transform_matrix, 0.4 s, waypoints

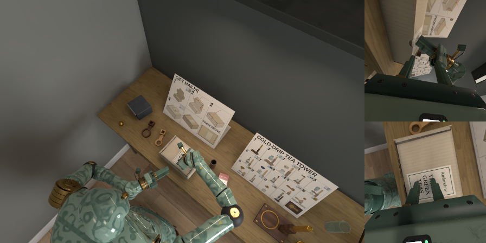R 522 -69 89, 12 42 -90, 98 -20 4, 28. L 415 -34 123, 86 -51 -10, 10 -2 99, 50. Base. Camera 221 -277 1280, 38 24 -89, 48 -88 -3
right matrix: 0.162 0.980 0.116 0.522 0.887 -0.196 0.417 -0.069 0.432 0.035 -0.901 0.089; gripper: 0.028
left matrix: 0.504 0.101 0.858 0.415 0.863 -0.016 -0.505 -0.034 -0.037 0.995 -0.096 0.123; gripper: 0.050
base: 0.000 0.000 0.000

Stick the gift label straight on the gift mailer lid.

right matrix: 0.162 0.980 0.114 0.519 0.889 -0.195 0.415 -0.084 0.429 0.034 -0.903 0.132; gripper: 0.038
left matrix: 0.504 0.101 0.858 0.422 0.863 -0.017 -0.505 -0.002 -0.037 0.995 -0.096 0.164; gripper: 0.085
